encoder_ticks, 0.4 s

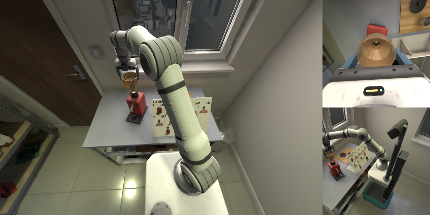R joints -31 35 70 0 75 35, 600 320 1168, 0 0 -100, -7 -100 0, 103. Torso joints 575. Base. Camera -1 146 1600, 62 -3 -78, -5 -100 0
1699,2447,2844,2048,2903,2443,103,575,0,0,2048

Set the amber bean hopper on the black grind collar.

1699,2449,2857,2048,2888,2443,99,576,0,0,2048
